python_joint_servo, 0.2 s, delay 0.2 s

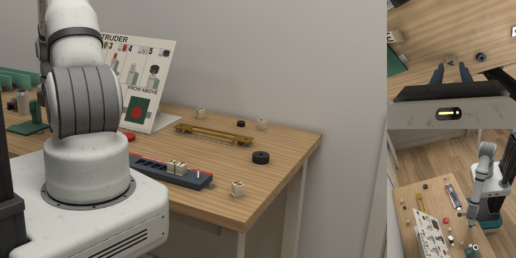R joints -67 38 111 1 31 66, 257 458 57, -1 0 -100, 0 -100 0, 38. Torso joints 515. Base. Camera -341 -649 513, 67 66 -35, 70 -71 2
arm.servo_j([-1.162, 0.661, 1.937, 0.011, 0.548, 1.158])
arm.gripper.move(0.038)
torso.move(0.515)
base.move(0.000, 0.000, 0.000)

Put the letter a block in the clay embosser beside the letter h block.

arm.servo_j([-1.162, 0.683, 1.931, 0.007, 0.528, 1.161])
